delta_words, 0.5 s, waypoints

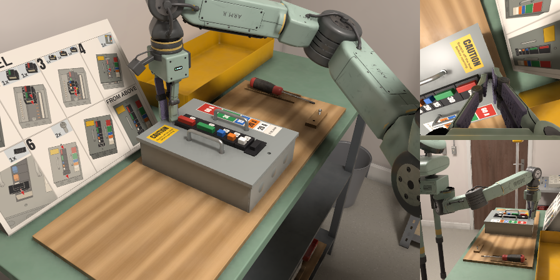R -86 443 762, 0 100 0, -57 0 82, 8. Base. Camera 548, 0 56 83, 100 0 0

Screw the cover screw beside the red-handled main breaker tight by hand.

R left 2 away 5 cw 43 B500500500
